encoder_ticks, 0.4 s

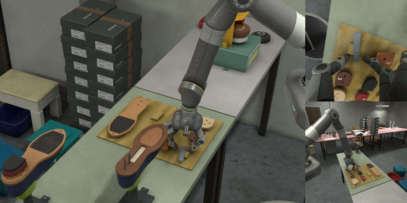R joints -1 48 -5 119 17 12 -14, 518 -29 27, 6 -1 -100, 98 -18 6, 39, tips 0 -33 175, 30 125 157, 0 30 178, -30 125 157. Torso joints 856. Base. Camera 652 1450 1273, -1 -82 -57, -100 0 2
2033,2597,1989,3401,2243,2179,1887,39,0,-33,175,30,125,157,0,30,178,-30,125,157,856,0,0,2048

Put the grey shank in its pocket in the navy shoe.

2033,2597,1989,3401,2243,2179,1887,26,0,-26,175,30,125,156,0,23,178,-30,125,156,857,0,0,2048
